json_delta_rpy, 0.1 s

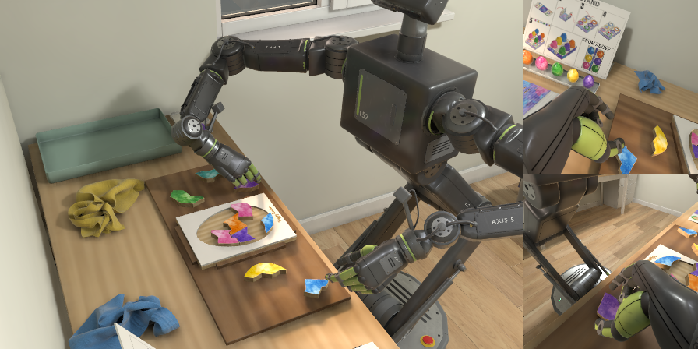R 349 -214 51, -51 -17 -84, -30 95 -1, 35, tips 15 12 124, 15 81 126, 6 44 74, -10 40 66, -21 39 60. L 430 262 132, 32 -72 -61, -91 -41 1, 20, tips 15 -22 124, 15 -72 125, 6 -43 74, -10 -40 66, -22 -39 59. Base. Camera 1010 866 953, -45 -68 -58, -84 55 0

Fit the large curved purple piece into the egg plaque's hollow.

{"right": {"position": {"x": -0.1, "y": 1.4, "z": -4.2}, "rotation": {"roll": 0.2, "pitch": 0.3, "yaw": 0.3}}}
